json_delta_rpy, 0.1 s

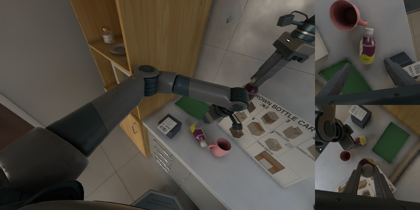R 621 -314 419, 2 19 -98, 99 -11 0, 32. L 546 -171 162, 24 12 -96, -59 80 -4, 97. Base. Head 12 46. Camera 136 13 693, 68 14 -72, 21 -98 0

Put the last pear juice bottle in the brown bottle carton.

{"right": {"grip": 0.00}, "left": {"position": {"x": -1.5, "y": -0.6, "z": -10.6}, "rotation": {"roll": 0.9, "pitch": -0.4, "yaw": -1.9}, "grip": 0.78}}
